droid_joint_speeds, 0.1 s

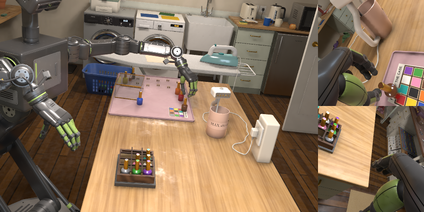R joints 138 86 -118 131 83 -73 39, 387 -312 1058, 0 0 -100, 99 15 0, 96, tips 15 -12 123, 21 106 124, 4 106 125, -13 107 122, -28 104 102. L joints 83 71 -85 51 121 -58 -52, 535 575 947, 8 -3 -100, -92 38 -9, 25, tips 15 -27 124, 24 -67 126, 7 -67 125, -10 -40 66, -21 -39 59. Torso joints 401. Base. Camera 969 -1081 1626, -30 86 -41, 92 38 11

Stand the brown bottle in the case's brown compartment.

[0.00, 0.00, 0.00, 0.00, 0.00, 0.00, 0.00, 0.00, 0.000, 0.000, 0.000, 0.000, 0.000, 0.000, 0.000, 0.000, 0.000, 0.000, 0.000, 0.000, 0.000, 0.000, 0.000, -0.15, 0.00, -0.01, 0.07, -0.02, 0.17, 0.03, 0.74, 0.000, 0.000, 0.000, 0.000, 0.000, 0.000, 0.000, 0.000, 0.000, 0.000, 0.000, 0.000, 0.000, 0.000, 0.000, 0.000, 0.000, 0.000, 0.00]
